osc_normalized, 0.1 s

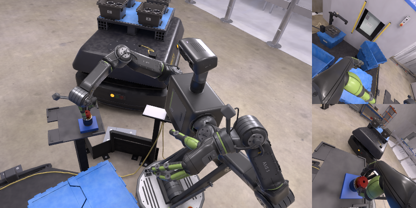R 521 -141 1021, 0 0 -100, -31 -95 -1, 36, tips 15 21 124, 24 71 125, 6 73 125, -10 41 57, -22 41 51. L 338 379 1340, 57 -70 -43, -65 -70 28, 96, tips 15 12 123, 21 -106 124, 4 -106 125, -13 -107 122, -28 -104 102. Base. Camera 527 706 1840, -30 -68 -67, -94 32 10

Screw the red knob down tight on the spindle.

[-0.001, 0.003, 0.005, 0.003, 0.000, 0.344, 0.06, 0.000, 0.000, 0.000, 0.000, 0.000, 0.000, 0.000, 0.000, 0.000, 0.000, 0.000, 0.000, 0.002, -0.010, 0.029, 0.000, 0.000, 0.000, 0.000, 0.000, 0.000, -1.00, 0.000, 0.000, 0.000, 0.000, 0.000, 0.000, 0.000, 0.000, 0.000, 0.000, 0.000, 0.000, 0.000, 0.000, 0.000, 0.000, 0.000, 0.000]
